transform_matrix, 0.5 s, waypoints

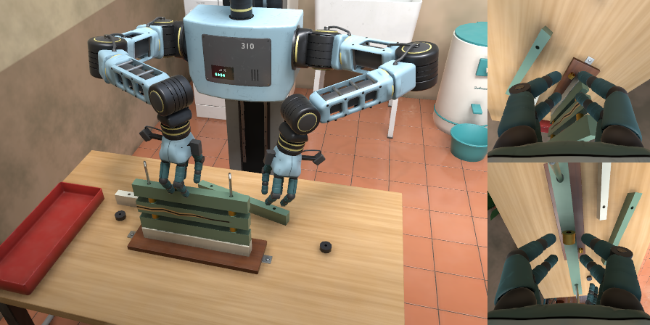R 526 -11 211, 0 0 -100, -99 13 0, 35, tips 19 -26 131, 19 26 131, -19 25 131, -19 -26 131. L 451 181 147, 11 -22 -97, 90 44 0, 22, tips 19 20 130, 19 -18 130, -19 -19 130, -19 19 130. Base. Camera 1229 346 839, -77 -23 -60, -26 96 -4
right matrix: -0.131 -0.991 0.004 0.526 -0.991 0.131 -0.001 -0.011 0.001 -0.004 -1.000 0.211; gripper: 0.035; thumb: 0.019 -0.026 0.131; index: 0.019 0.026 0.131; middle: -0.019 0.025 0.131; ring: -0.019 -0.026 0.131
left matrix: -0.427 0.897 0.112 0.451 0.869 0.442 -0.222 0.181 -0.249 0.003 -0.969 0.147; gripper: 0.022; thumb: 0.019 0.020 0.130; index: 0.019 -0.018 0.130; middle: -0.019 -0.019 0.130; ring: -0.019 0.019 0.130
base: 0.000 0.000 0.000

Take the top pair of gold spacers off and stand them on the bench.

right matrix: -0.127 -0.992 0.005 0.525 -0.992 0.127 -0.001 -0.011 0.001 -0.006 -1.000 0.207; gripper: 0.036; index: 0.019 0.026 0.132; middle: -0.019 0.026 0.131
left matrix: -0.939 0.250 0.237 0.460 0.244 0.968 -0.056 0.131 -0.244 0.005 -0.970 0.088; gripper: 0.030; thumb: 0.019 0.023 0.131; index: 0.019 -0.023 0.131; middle: -0.019 -0.024 0.131; ring: -0.019 0.024 0.131
